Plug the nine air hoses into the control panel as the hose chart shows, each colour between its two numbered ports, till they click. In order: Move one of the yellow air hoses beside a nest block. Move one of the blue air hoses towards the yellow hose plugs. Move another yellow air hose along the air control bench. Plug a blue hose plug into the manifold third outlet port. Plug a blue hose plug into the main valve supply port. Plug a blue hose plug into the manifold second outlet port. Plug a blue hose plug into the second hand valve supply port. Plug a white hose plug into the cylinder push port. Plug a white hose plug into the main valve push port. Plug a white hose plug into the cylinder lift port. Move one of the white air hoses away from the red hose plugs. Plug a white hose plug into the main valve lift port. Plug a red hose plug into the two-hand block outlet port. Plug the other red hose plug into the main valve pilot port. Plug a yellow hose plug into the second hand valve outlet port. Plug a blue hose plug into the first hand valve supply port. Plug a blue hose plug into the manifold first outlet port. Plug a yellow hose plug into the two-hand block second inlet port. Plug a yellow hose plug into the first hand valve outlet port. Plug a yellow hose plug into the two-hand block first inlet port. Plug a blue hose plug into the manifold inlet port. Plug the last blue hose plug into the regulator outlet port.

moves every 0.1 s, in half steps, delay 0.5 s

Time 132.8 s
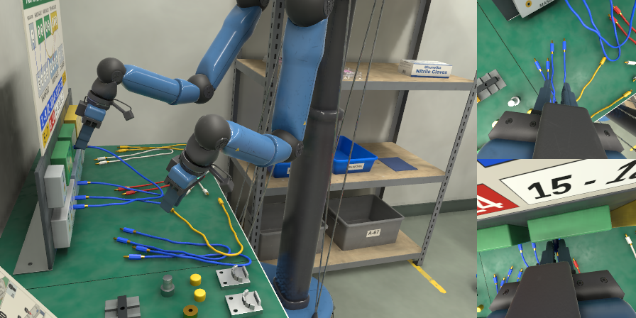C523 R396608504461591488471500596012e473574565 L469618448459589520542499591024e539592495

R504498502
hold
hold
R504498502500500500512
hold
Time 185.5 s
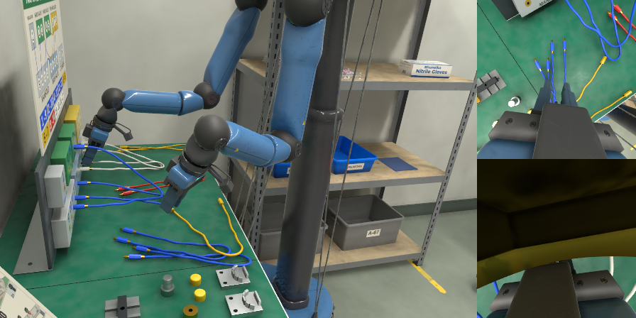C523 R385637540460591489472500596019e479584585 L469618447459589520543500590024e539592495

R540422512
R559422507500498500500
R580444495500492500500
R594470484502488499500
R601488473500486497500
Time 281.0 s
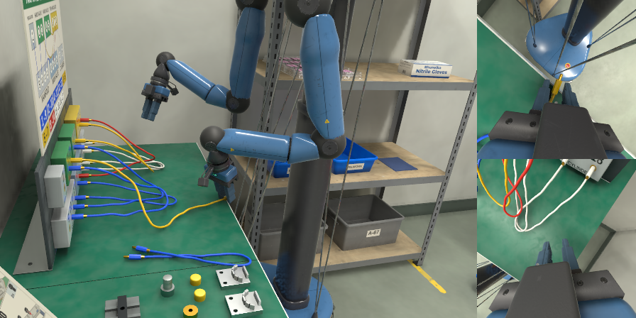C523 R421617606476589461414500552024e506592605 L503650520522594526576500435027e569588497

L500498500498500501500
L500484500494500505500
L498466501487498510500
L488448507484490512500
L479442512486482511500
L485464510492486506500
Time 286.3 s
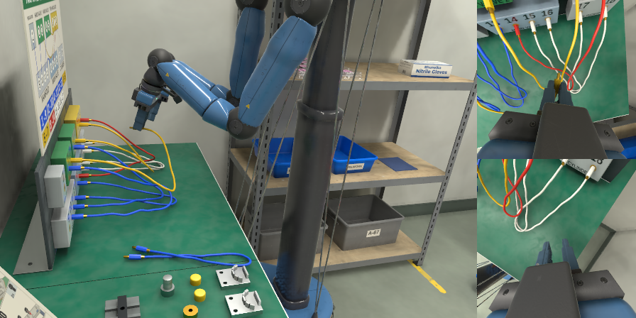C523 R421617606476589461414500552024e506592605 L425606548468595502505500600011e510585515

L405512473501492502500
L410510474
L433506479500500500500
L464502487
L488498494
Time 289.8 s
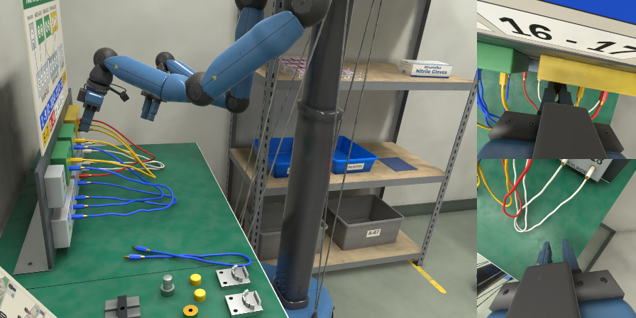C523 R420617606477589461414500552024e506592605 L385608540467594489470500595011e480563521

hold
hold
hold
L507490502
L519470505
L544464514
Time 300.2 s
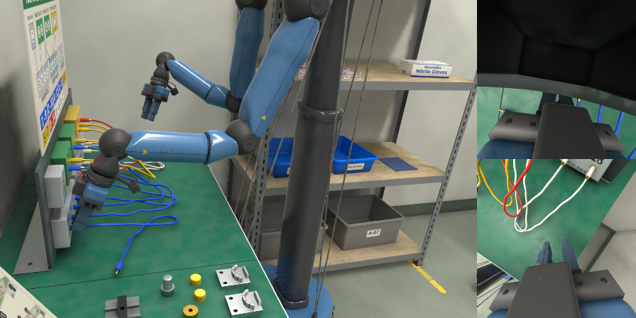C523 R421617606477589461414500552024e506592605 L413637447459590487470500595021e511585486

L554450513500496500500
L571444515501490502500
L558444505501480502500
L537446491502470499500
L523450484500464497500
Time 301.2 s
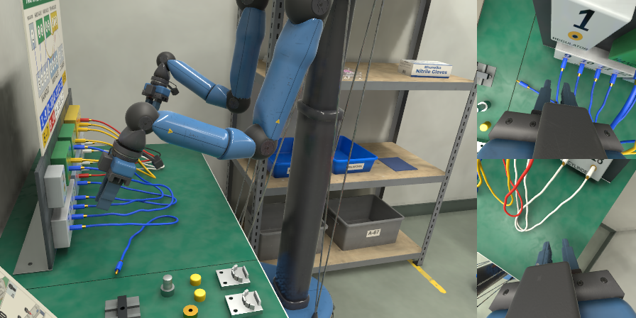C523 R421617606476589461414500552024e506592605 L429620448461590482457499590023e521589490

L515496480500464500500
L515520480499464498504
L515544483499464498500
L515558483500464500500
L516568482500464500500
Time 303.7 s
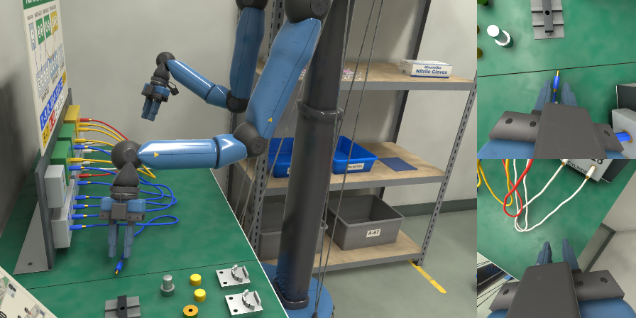C523 R421617606476589461414500552024e506592605 L443645431501589455400500497023e516587488

L500500500498500501476
hold
L500500500500500500500
hold
hold
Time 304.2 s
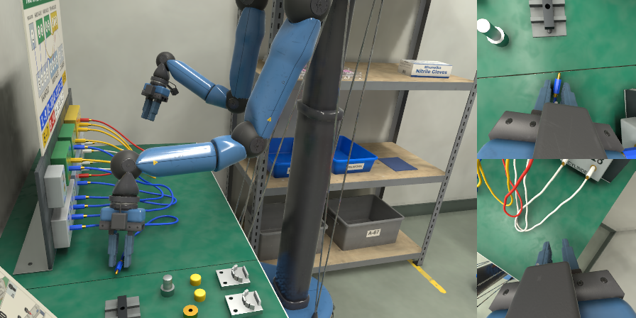C523 R421617606476589461414500552024e506592605 L443650429502589455400500496023e515587488

hold
L500496500
L500478500
L500458503500502500500
L496444508500514500500
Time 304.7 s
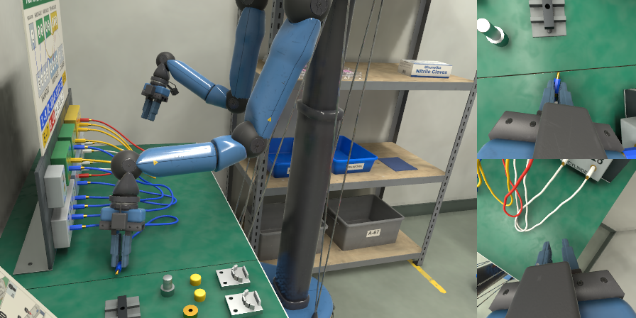C523 R421617606476589461414500552024e506592605 L443650429501589455400500496012e515587488

L494440515502526499500
L494450518502532499500
L494460518500534500500
L492466519500534500500
L491468517500534500500
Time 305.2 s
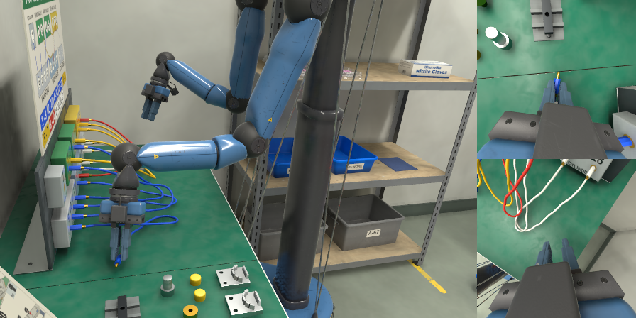C523 R421617605477589461414500552024e506592605 L443644430500589455400499498011e516587488

L491466517500536500500
L492466519502536499500
L492466519502534499500
L492466519502534499500
L492466519500536500500
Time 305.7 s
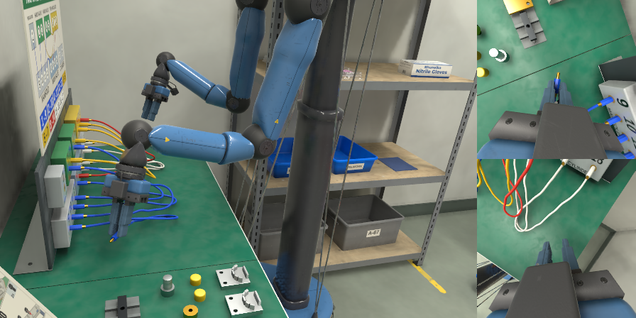C523 R421617606476589461414500552024e506592605 L441631435486590458404499529011e521589491

L492466519500536500500
L492466519502534499500
L491466517502534499500
L491466517502536499500
L492466519500536500500
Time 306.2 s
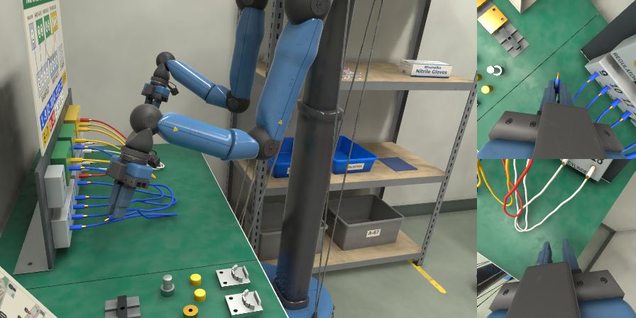C523 R421617606476589461414500552024e506592605 L438622440474590465420500560011e524590492

L492466519500534500500
L487468518502534499500
L467476511502532499500
L449486500502526499500
L438500490500516500500
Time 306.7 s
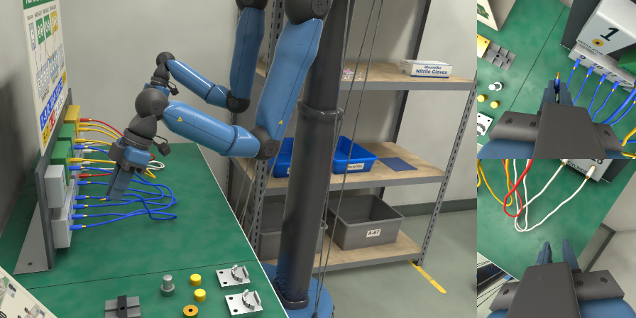C523 R421617606476589461414500552024e506592605 L436612445464590476445500583011e524590491

L436508484500506500500
L454506488
L479500493
L496500498
hold
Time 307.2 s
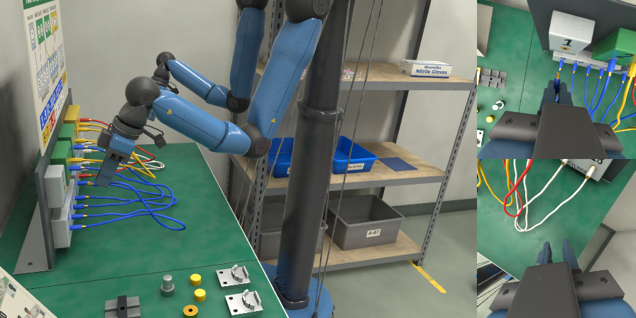C523 R421617606476589461414500552024e506592605 L427606448459591488470499595011e517588487

hold
hold
hold
hold
hold
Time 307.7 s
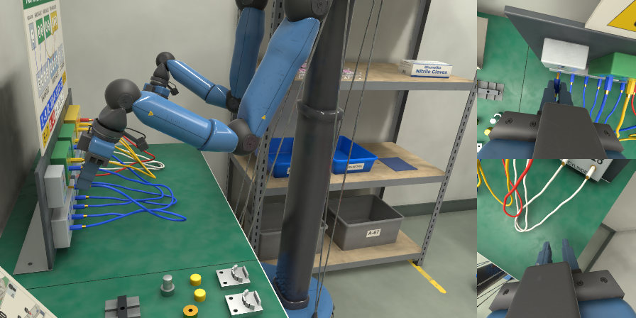C523 R421617606476589461414500552024e506592605 L419608445459591488472499596011e510584484

L496498501499500498500
L493496501499502496500
L490498500
L489500499
L489498496
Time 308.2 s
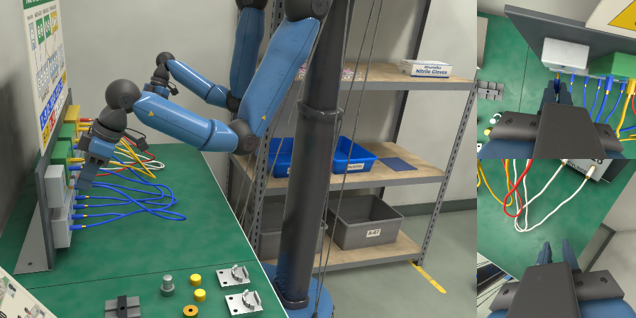C523 R421617606477589461414500552024e506592605 L419608445459591488471499596011e510584484

L489498496
L486496496
L483496495500500503500
L481496495
L479496493499500506500
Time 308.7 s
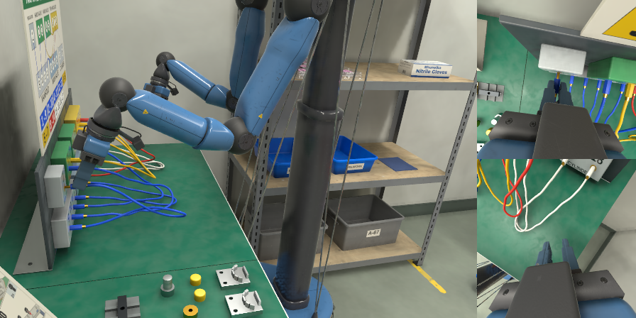C523 R421617606477589461414500552024e506592605 L417608445461591488472500596011e507583483

L477496493498500507500
L475494491
L477494493
L479494493
L486494496
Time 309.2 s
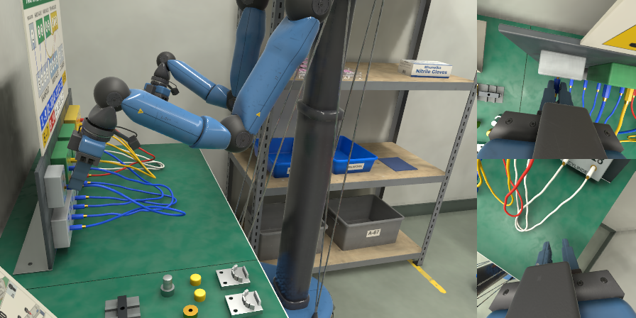C523 R421617606476589461414500552024e506592605 L415608444462592489472500596011e505582482

L494496499
L500496500498500504500
L504496502
L505496503500500500500
hold
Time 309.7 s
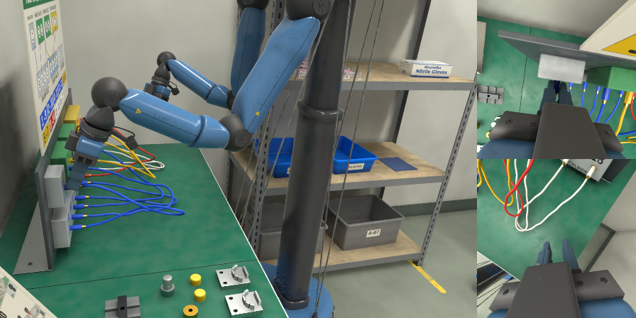C523 R422617606476589461414500552024e506592605 L414608444462592489472500596011e504581482

hold
L504496502500500500512
hold
hold
hold
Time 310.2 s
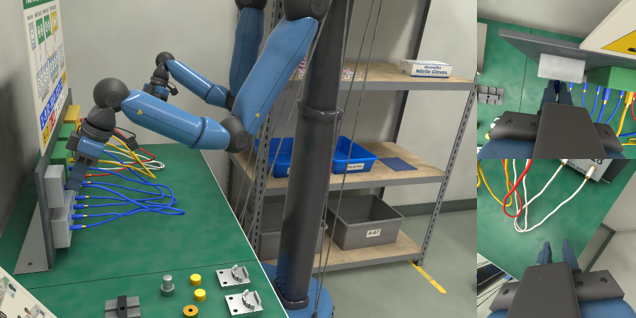C523 R421617605477589461415500552024e506592605 L414608444461591488472500596011e505582482

L504498502
hold
L500498500
L510482503
L525468509
L555468518
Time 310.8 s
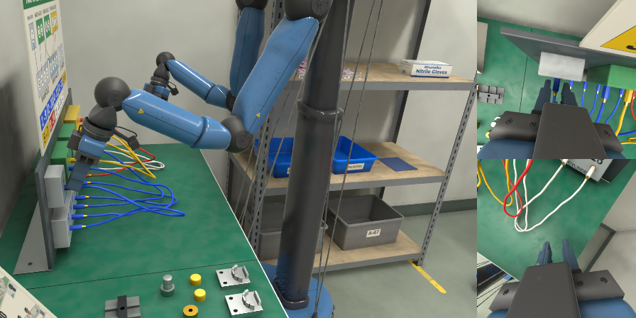C523 R421617606476589461414500552024e506592605 L415607444461591488472500596023e505582483

L583474524500502500500
L597484522500504500500
L596492515498510501500
L581498499495520504500
L563502483492528503500
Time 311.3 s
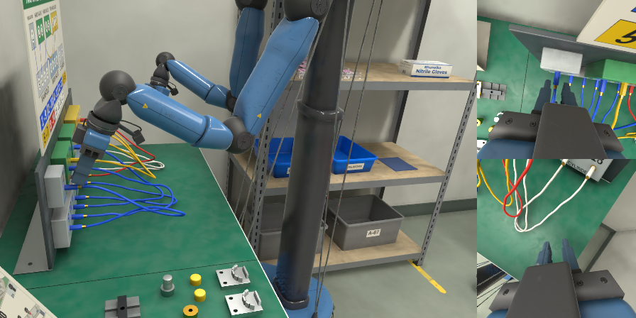C523 R421617605477589461414500552024e506592605 L418603446461591488472500596023e506583483

L551504475491532505500
L548504477491534505500
L553504486491534505500
L560504496492532506500
L569504506492532506500
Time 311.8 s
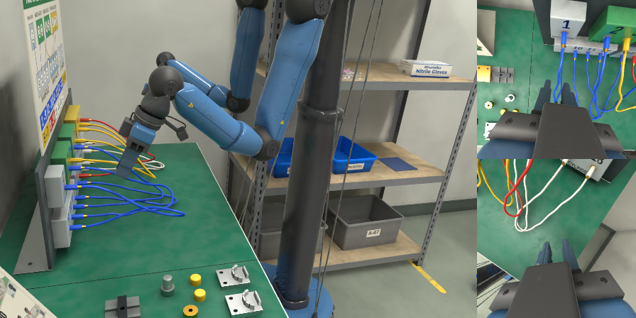C523 R421617606476589461414500552024e506592605 L442600449457590490483503598023e524589489

L575502514493534508500
L579502519493534508500
L579504522493532508500
L565504520497526505500
L545502515498518504500
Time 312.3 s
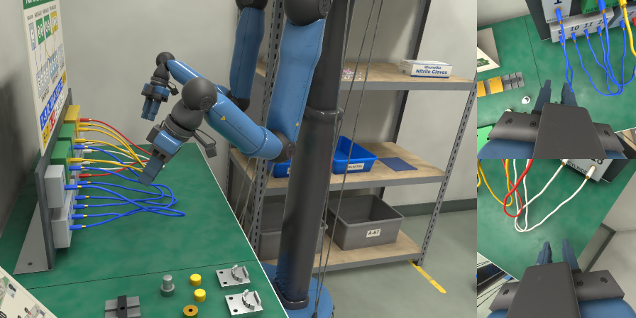C523 R421617605477589461414500552024e506592605 L458601445450587498514511598023e535592492

L523502507
hold
hold
hold
hold
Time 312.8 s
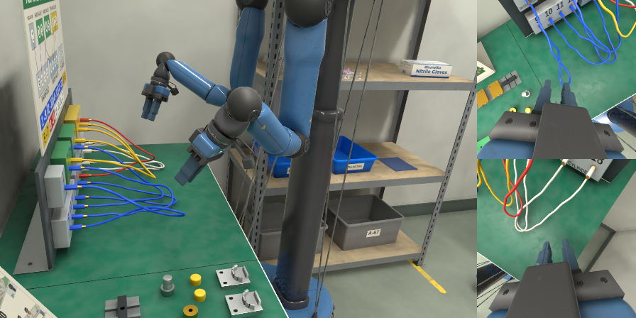C523 R421617606476589461414500552024e506592605 L477601450445583508540518590023e545592504

hold
hold
hold
hold
hold
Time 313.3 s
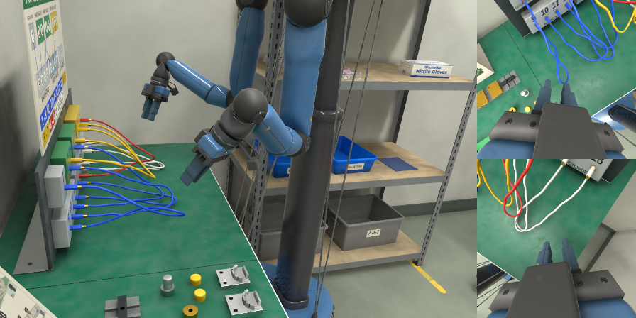C523 R421617606476589461414500552024e506592605 L479602450445583509542518589023e546592506

hold
hold
hold
hold
hold
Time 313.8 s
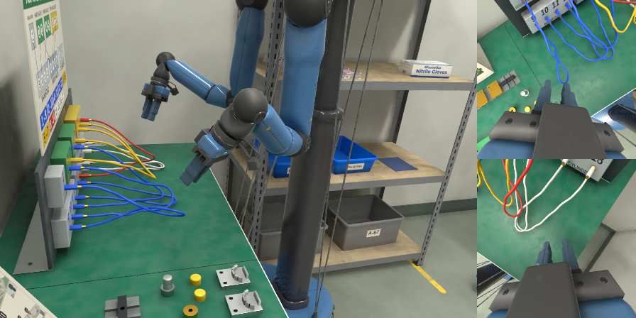C523 R421617606476589461414500552024e506592605 L479602450445583509542518589023e546592505

hold
hold
hold
hold
hold
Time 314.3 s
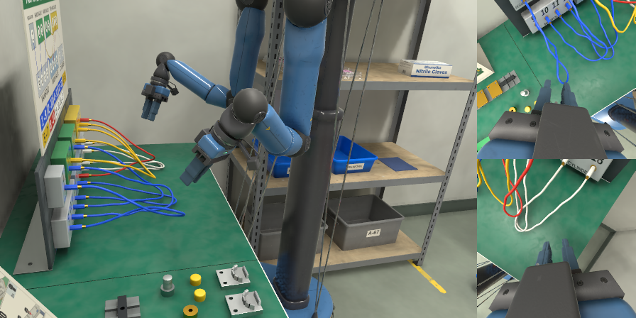C523 R421617606476589461414500552024e506592605 L479602450445583509542518589023e546592505

done
